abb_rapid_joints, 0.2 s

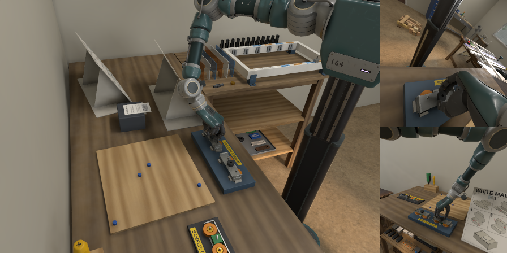R joints 55 87 -108 103 125 -49 -122, 226 -345 62, -1 1 -100, -29 96 1, 17, tips 15 32 124, 24 64 125, 6 64 125, -10 42 56, -22 42 51. Torso joints 883. Base. Camera 968 118 754, -63 -49 -60, -64 77 4
MoveAbsJ [55.4,87.3,-108.4,102.8,124.6,-48.7,-121.8], vmax, fine, tool0;
g_MoveTo 17.3;
Set_thumb [15.0,31.5,123.6];
Set_index [24.0,63.8,125.1];
Set_middle [6.4,63.9,124.9];
Set_ring [-10.2,42.2,55.9];
Set_little [-21.6,41.6,50.8];
Set_torso [883.1];
Set_base [0.0,0.0,0.0];

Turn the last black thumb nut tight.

MoveAbsJ [55.2,87.3,-108.5,102.8,124.8,-48.4,-122.3], vmax, fine, tool0;
g_MoveTo 2.6;
Set_thumb [16.1,39.1,121.6];
Set_index [23.2,59.3,123.5];
Set_middle [6.4,59.8,123.4];
Set_ring [-10.4,42.8,55.8];
Set_little [-20.9,40.8,51.3];
Set_base [0.0,-0.1,0.0];
